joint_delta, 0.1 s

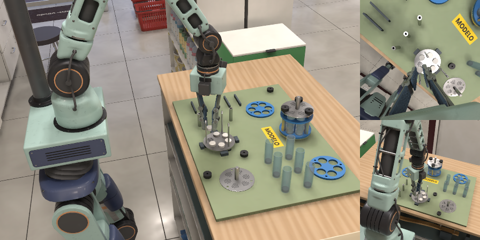R joints 1 23 2 126 -2 31 -58, 408 0 89, 0 -1 -100, 86 -51 0, 18. Torso joints 438. Base. Camera 148 -1032 832, 13 82 -56, 98 -20 -7

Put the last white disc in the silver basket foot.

R500526499504498468502492 B500500500
